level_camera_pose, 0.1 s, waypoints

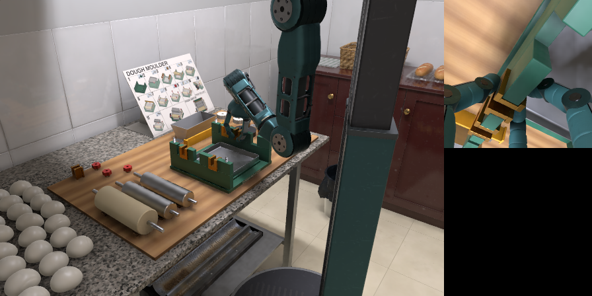R 47 547 1207, -15 98 15, -61 3 -79, 24, tips 0 -30 155, 14 8 153, -13 7 154. Base. Camera 644, -1 44 90, 100 1 0
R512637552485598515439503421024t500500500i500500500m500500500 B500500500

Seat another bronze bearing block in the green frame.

R512637552485598515439503421010t500502499i499500499m501500499
